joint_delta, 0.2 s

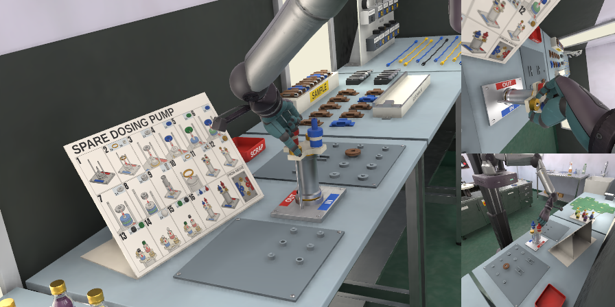R joints -59 95 -52 80 27 50 64, 489 52 962, -41 -29 -86, 57 -82 0, 19, tips 15 23 125, 15 70 125, 6 43 74, -10 41 66, -21 39 60. Torso joints 979. Base. Camera -12 1119 1369, 50 -80 -32, -86 -49 -13

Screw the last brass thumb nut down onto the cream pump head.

R501493497501497504496501t500501499i500502501m500500500r500500500l500500500 B500500500
